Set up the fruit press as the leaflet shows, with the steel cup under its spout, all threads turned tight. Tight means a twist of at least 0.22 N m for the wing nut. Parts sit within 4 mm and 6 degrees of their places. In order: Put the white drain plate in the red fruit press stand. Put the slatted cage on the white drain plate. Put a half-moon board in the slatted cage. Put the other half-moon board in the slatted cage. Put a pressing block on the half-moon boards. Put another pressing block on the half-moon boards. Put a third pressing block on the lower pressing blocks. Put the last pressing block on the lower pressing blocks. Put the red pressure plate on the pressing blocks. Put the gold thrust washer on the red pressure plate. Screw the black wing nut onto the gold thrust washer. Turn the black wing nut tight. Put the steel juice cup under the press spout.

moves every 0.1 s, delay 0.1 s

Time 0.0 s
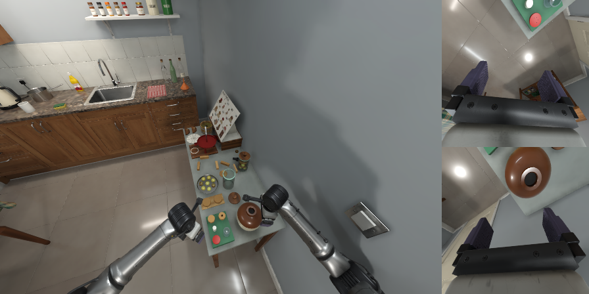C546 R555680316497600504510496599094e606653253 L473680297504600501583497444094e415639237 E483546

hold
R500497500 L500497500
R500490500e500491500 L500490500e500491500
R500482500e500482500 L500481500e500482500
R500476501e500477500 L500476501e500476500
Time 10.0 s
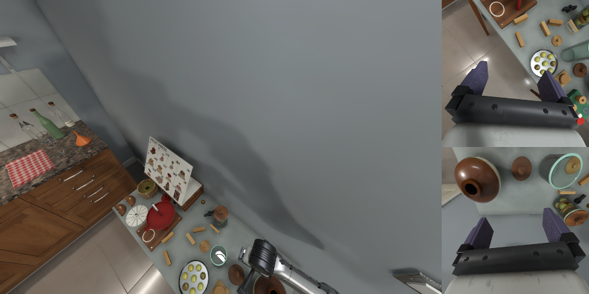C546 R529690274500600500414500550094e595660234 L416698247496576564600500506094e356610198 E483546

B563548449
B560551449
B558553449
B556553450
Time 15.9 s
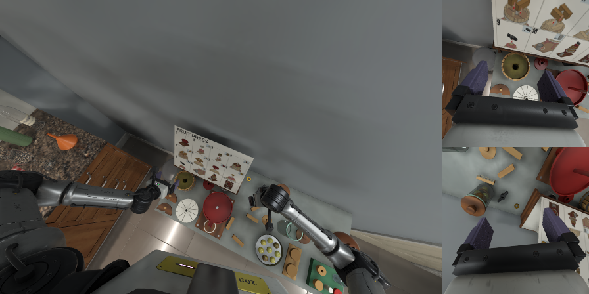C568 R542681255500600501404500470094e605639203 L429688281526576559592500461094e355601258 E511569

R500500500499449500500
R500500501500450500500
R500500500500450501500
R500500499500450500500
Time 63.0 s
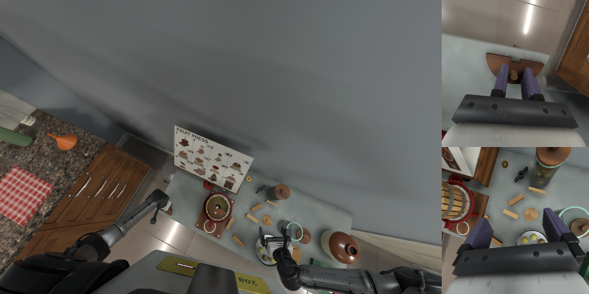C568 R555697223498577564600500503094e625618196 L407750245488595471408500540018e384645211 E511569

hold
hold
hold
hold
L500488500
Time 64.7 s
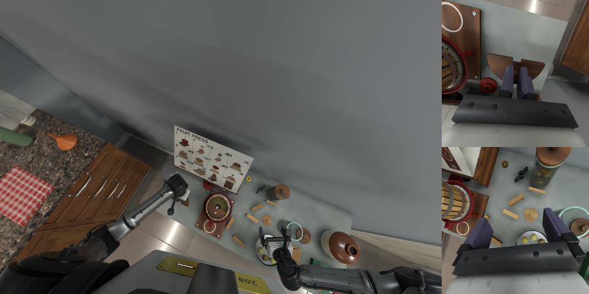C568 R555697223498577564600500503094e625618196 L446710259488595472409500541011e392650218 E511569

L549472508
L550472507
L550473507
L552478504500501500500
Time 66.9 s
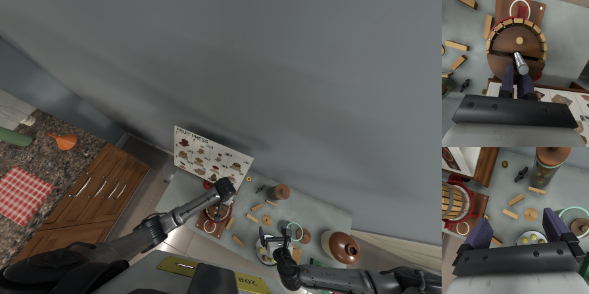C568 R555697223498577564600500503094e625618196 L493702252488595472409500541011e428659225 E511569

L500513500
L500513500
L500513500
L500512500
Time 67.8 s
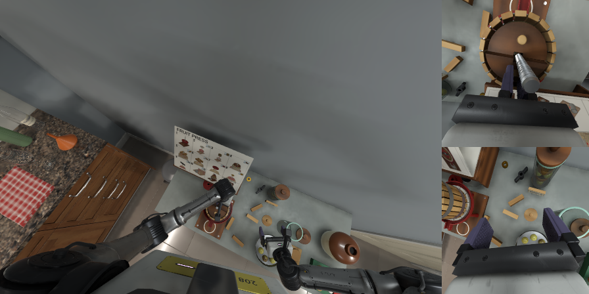C568 R555697223498577564600500503094e625618196 L494709253488595472409500541011e429659225 E511569

L500499499499498501500
L500497500
L501496500
hold
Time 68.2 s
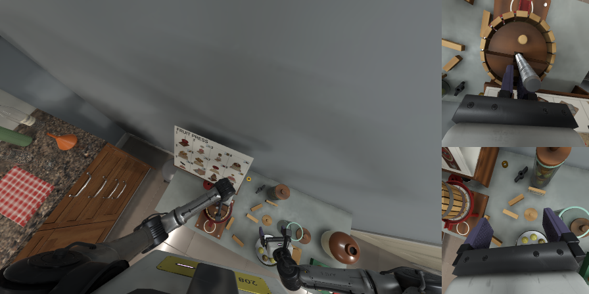C568 R555697223498577564600500503094e625617196 L494708253488595471408500540011e429659225 E511569

hold
L500500500
L500500500500500499508
L500501501
L501502501
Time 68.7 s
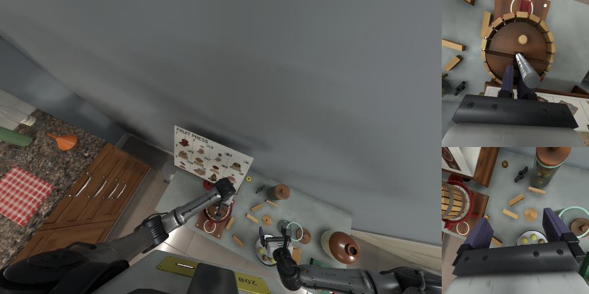C568 R555697223498577564600500503094e625617196 L494708253488595471408501540011e429659225 E511569

L501503501
L501503500
L499503499
L499504498
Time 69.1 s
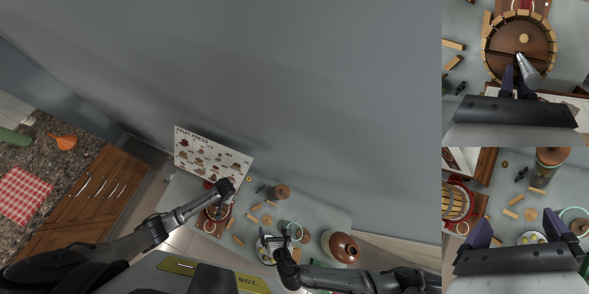C568 R555697223498577564600500503094e625617196 L494709253488595471408501540012e430659225 E511569

L499505498
L499505498
L499503499500500500508
hold
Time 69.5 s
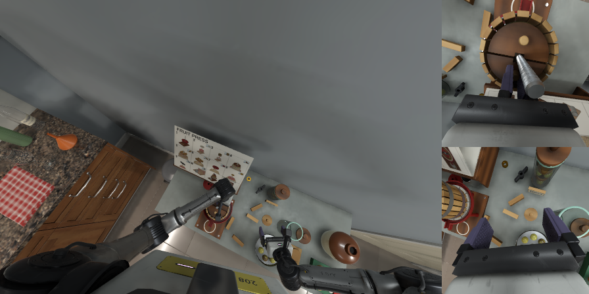C568 R555697223498577564600500503094e625618196 L494710253488595471408501540012e429659224 E511569

hold
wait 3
L500501500500500501510
L499501500500500501507
L500501500500500500500
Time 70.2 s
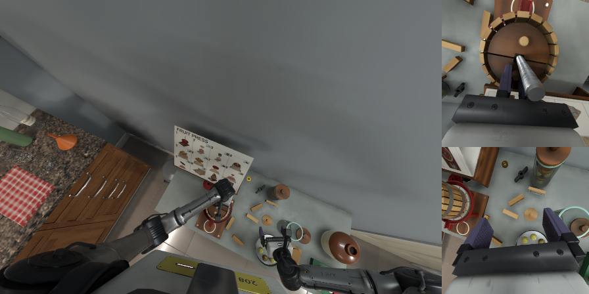C568 R555697223498577564600500503094e625618196 L494710253488595471408500540022e430659225 E511569

hold
R496503500500497500500 L500495499
R489509500500493500500 L500484499
R480516501500488500500 L500472503
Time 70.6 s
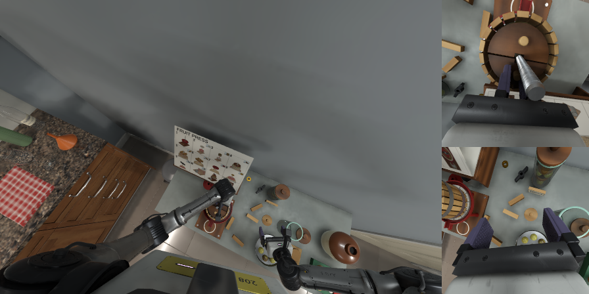C568 R554698223496577564600500506094e624619197 L494709252488595472408500540019e429659224 E511569

R473522501499484500500 L502464508
R469526501499481500500 L502465512500504500531e500498520
R467527500499479500500 L498472513499510500500e488494543
R466527500499479500500 L491483514498516501500e479489558
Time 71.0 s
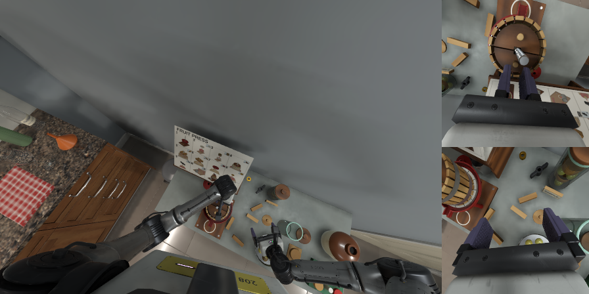C568 R543707223482577561596500529094e617627202 L495695256487595472410501543019e428658233 E511569

R465527500499479500500 L486493513498519502500e479485556
R466528499499480500500 L486500511497520502500e483484548
R467528499499480499500 L486502510497521502500e486482544
R468527500499480499500 L486502511498521502500e488481542
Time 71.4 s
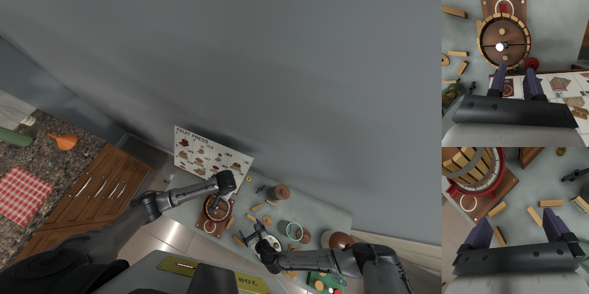C568 R528719223465578552583500556094e608635211 L490693260478594474425500566043e420651254 E511569

R468527499499479500500 L486501511498520502500e490479540
R470525499499481500500 L486501510498520502500e493478539
R474521499499484500500 L486501511498520502500e495476538
R481516500500488499500 L486501510499520502500e497475535
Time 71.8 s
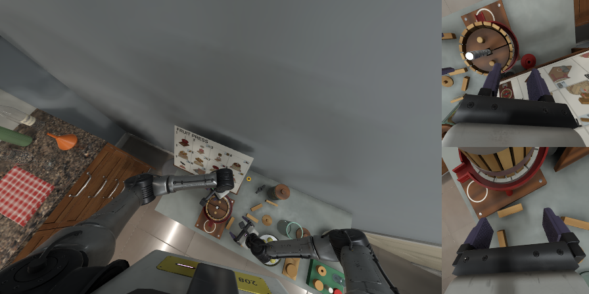C568 R515730223452578540564500577094e597641219 L484693265468593480447500585050e417642270 E511569

R489511499500492499500 L487501509499520502500e499475533
R493506499500495500500e495504500 L487501507499520502500e501475531
R496503499e499503494 L486501506499520503500e500480523
R498501499499499500500e500501494 L485500504499520503500
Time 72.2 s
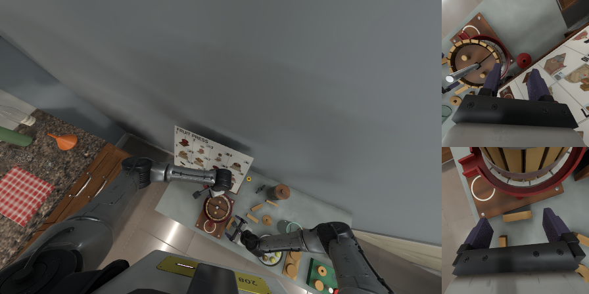C568 R510734223448579534555500583094e594643220 L478694269461591489474500597050e417632282 E511569

R499501499 L485501503499521502500
R500501500500499500500 L486501505500521502500
L486501504500520503500
L486501504500520503500
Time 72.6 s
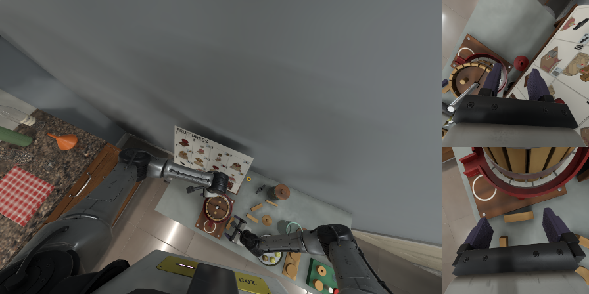C568 R510734222448579533554500584094e593643219 L472694270456590502504500600050e415629285 E511569

L486501504500520502500
L486500504501520502500
L487500504501520503500
L487501504501520503500
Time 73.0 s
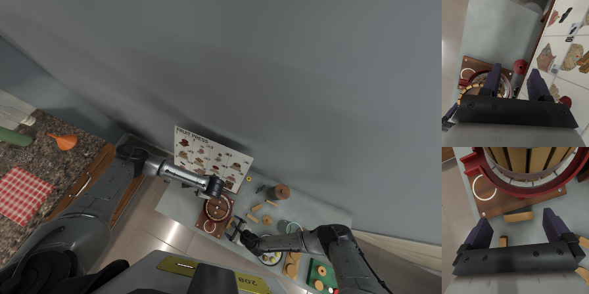C568 R510734222448579533554500584094e594643220 L466694272455588515532500595050e413625288 E511569

L487501505501520502500
L486501504501521502500
L487501504501521502500
L488501504502520502500
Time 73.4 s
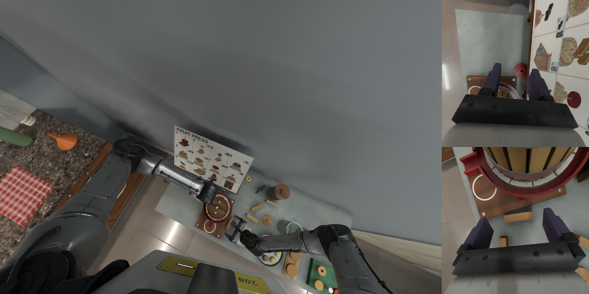C568 R510734222448579533554500584094e594643219 L460695274459586529559500581050e411621291 E511569

L488501504502520502500
L487501504502520502500
L487501504502520501500
L487501503502520501500e486494500
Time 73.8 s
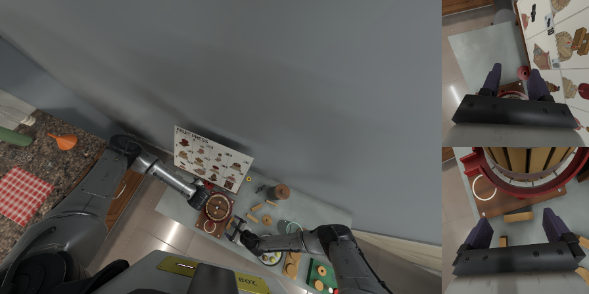C568 R510734222448579533554500584094e594643219 L455695275467584543579500561050e408617293 E511569

L488501502502520501500e479499493
L487501500502520501500e473502488
L487501499502521501500e470502485
L487501498502521501500e468501483
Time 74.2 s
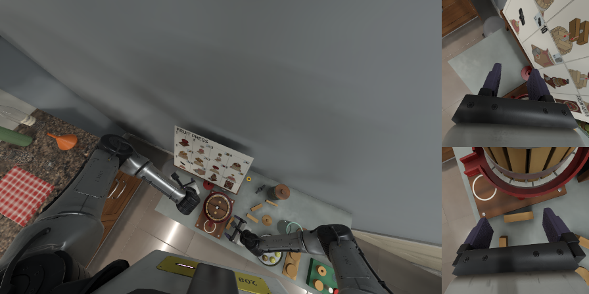C568 R510734222448579533554500584094e594643220 L450696276480583553594500535050e398617289 E511569

L487501497503520501500e468500482
L487501496503520500500e467498481
L487501495503520500500e466497479
L487501495502520500500e466494478
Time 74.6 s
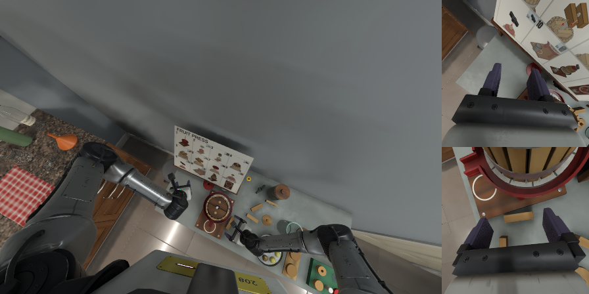C568 R510734222448579533554500584094e594643220 L445696275496580559600500506050e384617281 E511569

L487501495502521500500e466492477
L488500495503521499500e467491476
L487500494503520499500e468490475
L490500495502515499500e476491480
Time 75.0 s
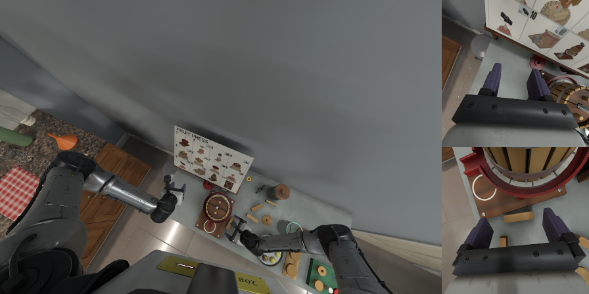C568 R510734222448579533554500584094e594643220 L440696272514578561597500477050e371613271 E511569

Le488495490
L500501500500502500500
hold
hold
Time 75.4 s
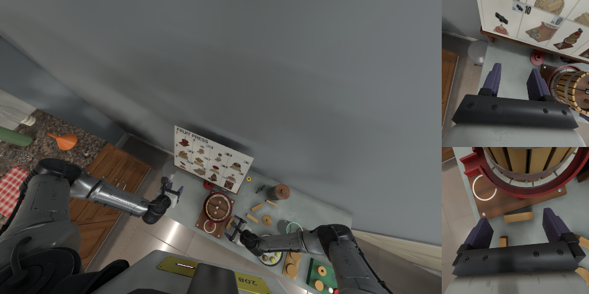C568 R510734222448579533554500584094e594643219 L438696271521577560594500467050e368612269 E511569

L497500499500504499500e493497493
L495500498501507499500e487495488
L494500498501506500500e490496490
hold
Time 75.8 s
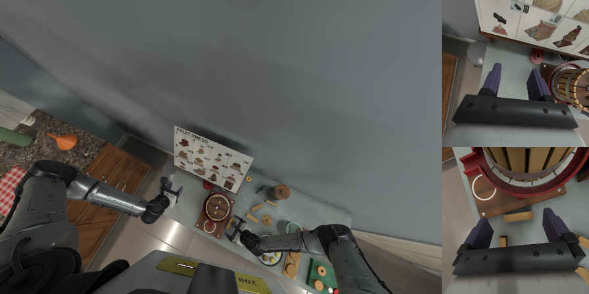C569 R513736224448579534554500584094e596645221 L439699273525577559592500461050e367613268 E511569

hold
hold
R497508502
R495518505
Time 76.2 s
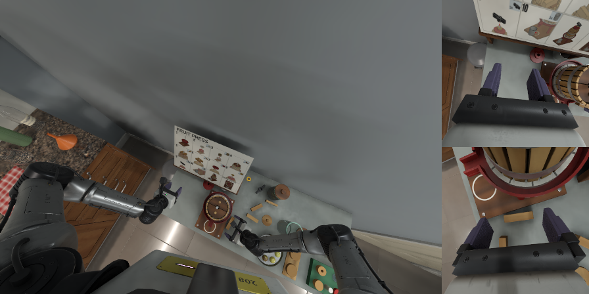C568 R510734222448579533554500584094e593643219 L436696271525577559592500460050e364610266 E511569

R492525507
R492526506
R494523505
R496519503
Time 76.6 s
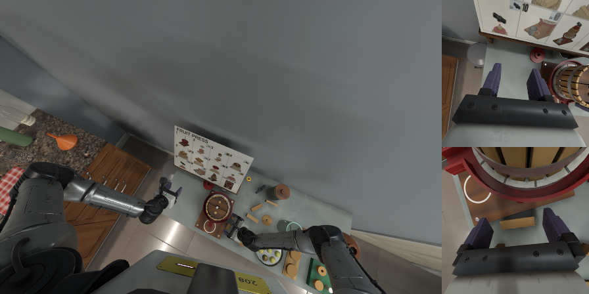C568 R507744225448579533554500584094e585648217 L436696271525577559592500460050e364610266 E511569

R498511501
R500504500
hold
R501499500500501499460
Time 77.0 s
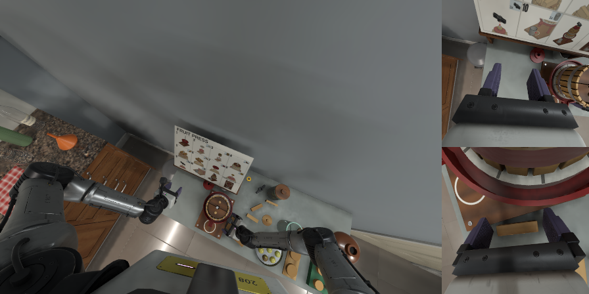C568 R506748226448579533554500584094e583649216 L436696271525577559592500460050e364610266 E511569

R500500500500500500460
R500500500500500500460
R500500500
R500500500500500500460
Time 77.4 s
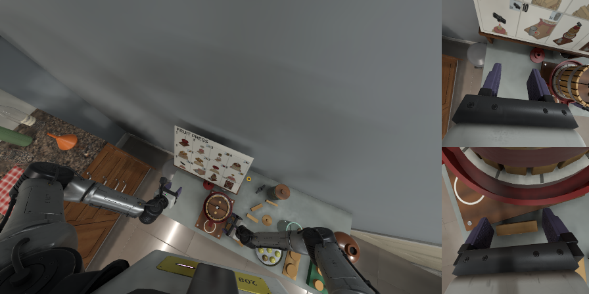C568 R507748226449579534555500584083e583649216 L436696271525577559592500460050e364610266 E511569

R500500500500500500460
R500500500500500500490
R500500500500500500490
R500500500500500500490
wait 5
R502489498
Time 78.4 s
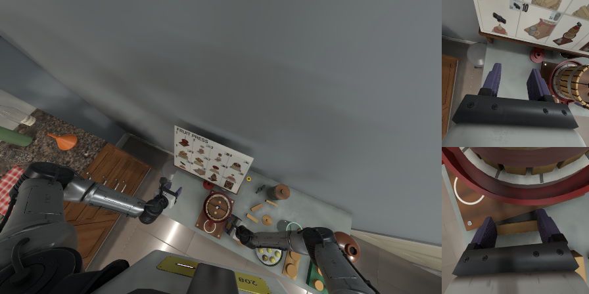C568 R507748226449579534555500584075e583649216 L436696271525577559592500460050e364610266 E511569

R505477496
R510466495
R510459496
R505452499500499500500e527479517
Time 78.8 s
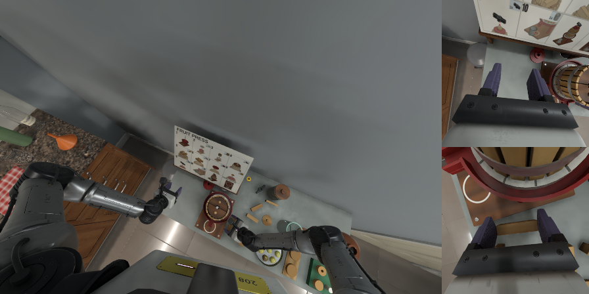C568 R509738224449579534555500584075e593644219 L436696271525577559592500460050e364610266 E511569

R498447504500498500500e522478523
R494445508e518479522
R493446509500498501500e518482512 L500500500
R491449513500497501500e514484513
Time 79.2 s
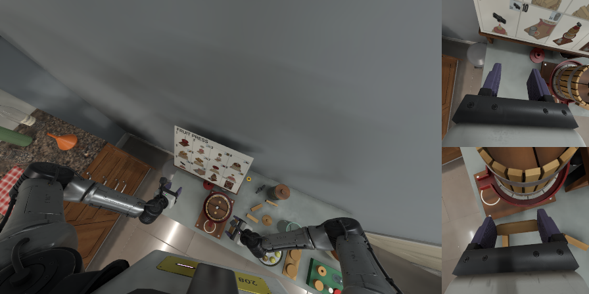C568 R509716225448579532553500585075e601635227 L436696271525577559592500460050e364610266 E511569

R487453519500496500500e505484523
R479466530500494500500e491486537
R473481536500493500500e480488544
R474491533500494501500
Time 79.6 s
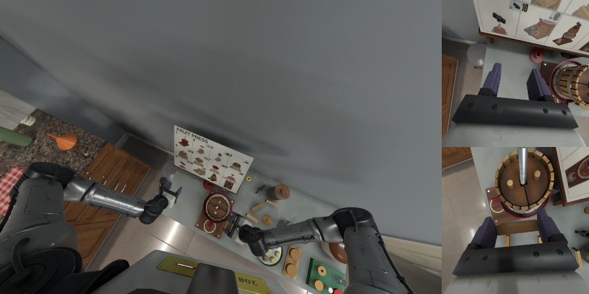C569 R505702237446579529547500588075e602631242 L439699273526577559592500460050e367613268 E511569

R479495525500495500500
R486500515
R490502508
R494503503
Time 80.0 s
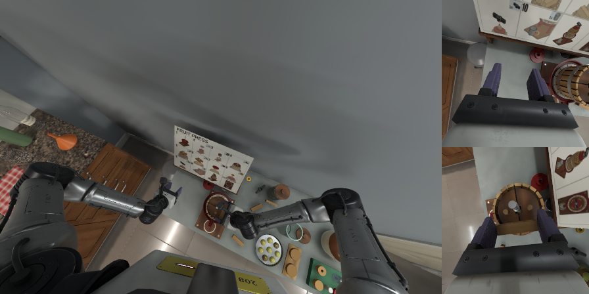C568 R494698244445579526542500591075e592628249 L436697271525577559592500460050e364610266 E511569

R497502501
R498501501
hold
hold
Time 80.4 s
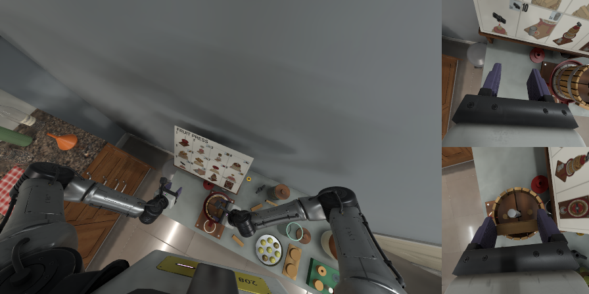C568 R493699245445579526542500591075e591628249 L436697271525577559592500460050e364610266 E511569

hold
R498509502
R497517504
R497518503
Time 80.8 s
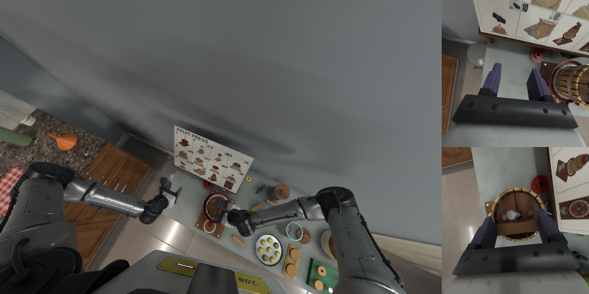C569 R495705248445579526542500591075e593632250 L439699273525577559592500460050e367613268 E511569

R499513501
R500507500
hold
hold
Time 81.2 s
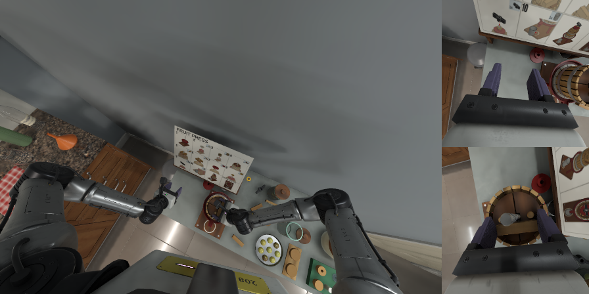C569 R495708248444579526542500591075e592633249 L439699273525577559592500460050e367613268 E511569

R500501500500500500510
hold
hold
hold
R500500500
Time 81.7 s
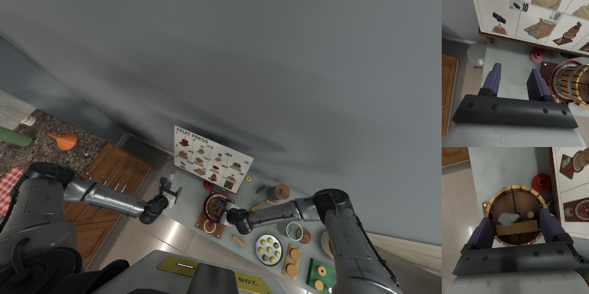C568 R492706246444579526542500591085e589631248 L436697271525577559592500460050e364610266 E511569

hold
R504495499
R511485496
R519480492500503501509
R524481490501508502500
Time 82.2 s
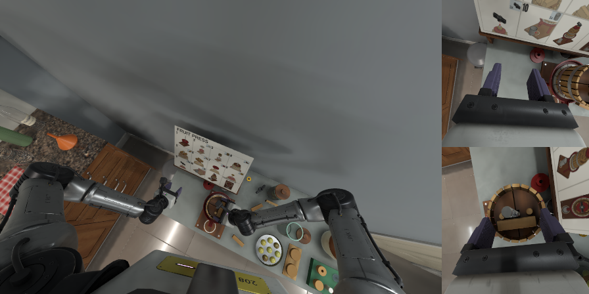C568 R496701244444579526543500590085e594629246 L436696271525577559592500460050e364610266 E511569

R524489490502514503500
R521499492502518503500
R517506494503520504500
R516509495503520504500
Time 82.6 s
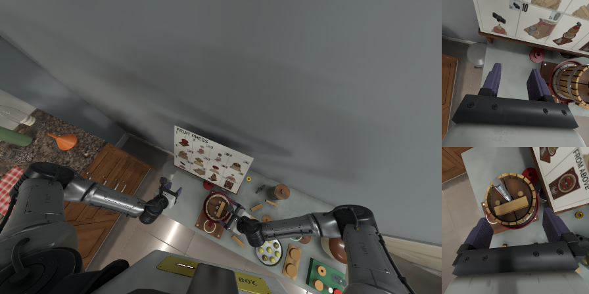C569 R508701243449575541563500578094e606634232 L439699273526577559592500460050e367613268 E511569

R517510494503520503500
R517509495504520503500
R517509494504520503500
R517509494504520503500
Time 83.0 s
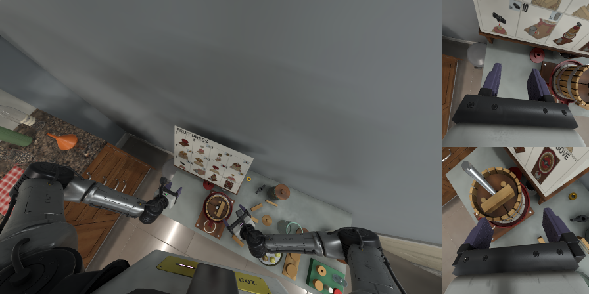C568 R512703239460571558582500557094e605636215 L436697271525577559592500460050e364610266 E511569

R518510495504520502500
R517511495504520502500
R517513494505520501500e492509479
R517515493505520501500
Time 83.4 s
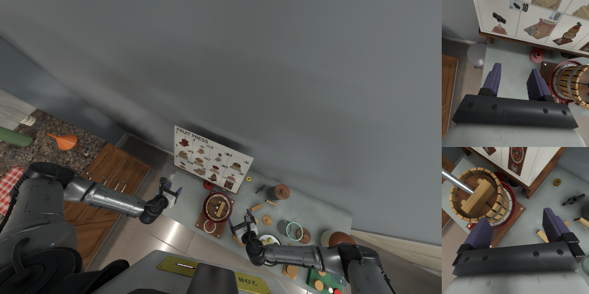C568 R519708236477566571595500531094e603640204 L436697271525577559592500460050e364610266 E511569

R518517494505520501500
R519519493504520501500
R519520493504520500500
R518521493505520500500
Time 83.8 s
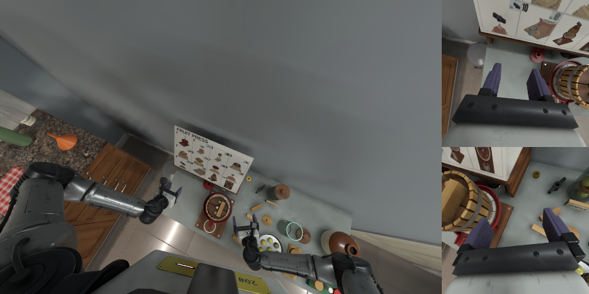C568 R527715234498561579600500503094e597644196 L436697271525577559592500460050e364610266 E511569

R518522493505520499500
R518521492504520499500
R519521492504520499500
R519521492504520499500
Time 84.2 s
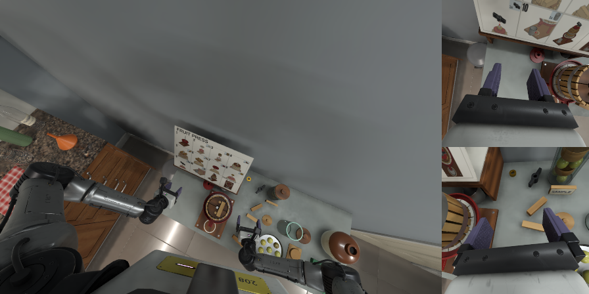C568 R535724231521555580597500474094e589649189 L436697271525577559592500460050e364610266 E511569

R517519492504519499500
R514516493503516498500
R511513495502512498500e485506498
R507509497501508499500e490504501
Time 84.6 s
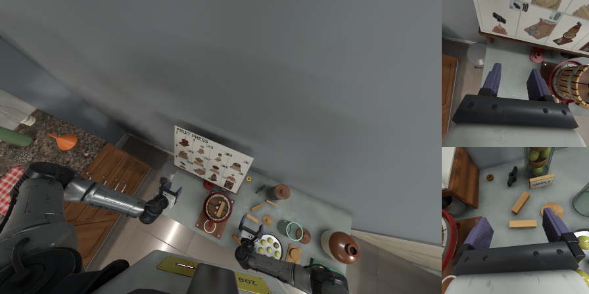C568 R541731228541551576588500453094e581652186 L436697271525577559592500460050e364610266 E511569

R504505498501505500500
R502502499
R501501499500501500500
hold
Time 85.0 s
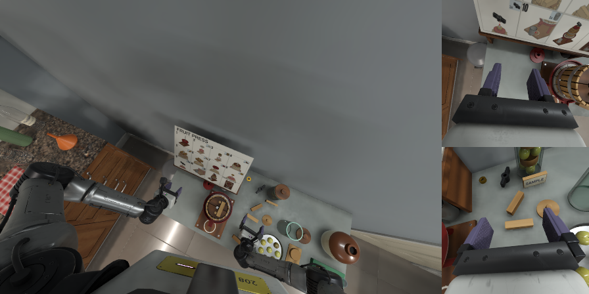C568 R542733227544550574586500449094e580652186 L436697271525577559592500460050e364610266 E511569

R501501500500501500500
hold
R500500500
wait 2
R501509503
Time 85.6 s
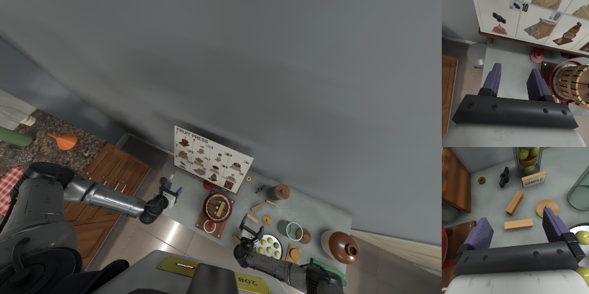C568 R542733227545550574585501448094e579653186 L436697271525577559592500460050e364610266 E511569

R503518507
R504525510
R504527509
R503525507
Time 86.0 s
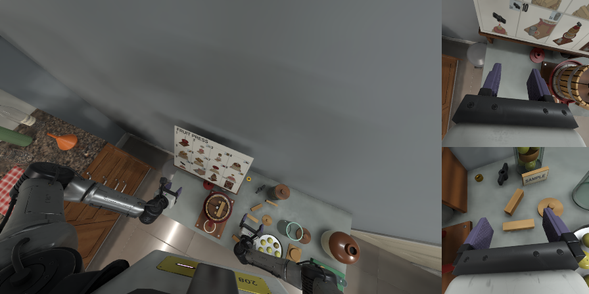C568 R543741230545550574585501448094e573655189 L436697271525577559592500460050e364610266 E511569

R502519504
R501511502
hold
hold
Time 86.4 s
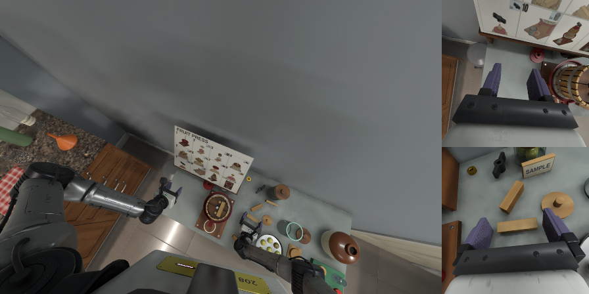C568 R544747232545550574585501448094e568656190 L436697271525577559592500460050e364610266 E511569

R500499500500501500460
R500500500500501499460
R500500500500500500460
hold
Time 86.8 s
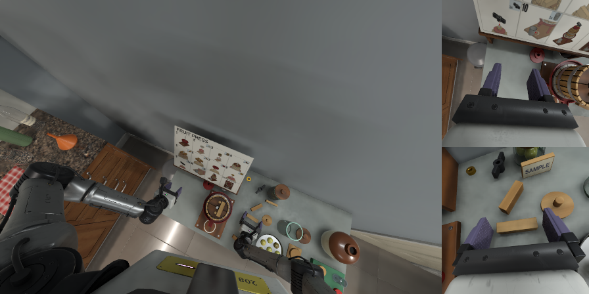C568 R544747232546550574585500447091e568656190 L436697271525577559592500460050e364610266 E511569

R501500500500500500460
R500500500500500500460
R499500500500500500490
R500500500500500500490
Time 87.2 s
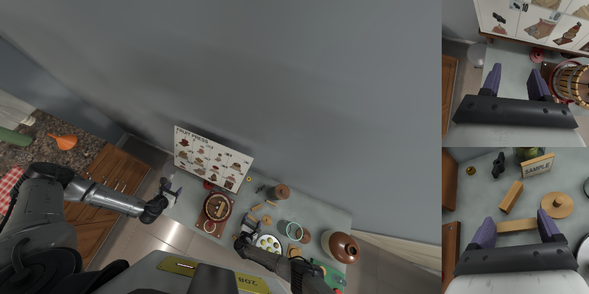C569 R547749234546550574585500447075e571658192 L439699273525577559592500460050e367613268 E511569

R500500500500500500490
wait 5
R500489500
R499475500
R498463501500497500500
